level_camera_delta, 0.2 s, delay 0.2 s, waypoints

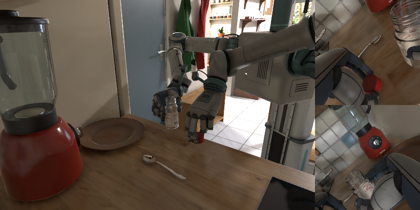R 32 254 617, 24 23 -94, -97 0 -25, 35, tips 15 20 122, 21 70 123, 5 70 123, -13 69 119, -28 67 108. L 106 303 534, 0 100 0, 65 0 76, 32, tips 15 -22 122, 24 -69 123, 6 -69 122, -8 -29 64, -17 -31 56. Camera 346, -1 36 93, 100 3 0

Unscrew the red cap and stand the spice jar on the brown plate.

R443500503502534500486t502539484i499484496m500479490r501495499l500500500 L500524498500501500485t500492498i500504499m500503499r500500500l501500501
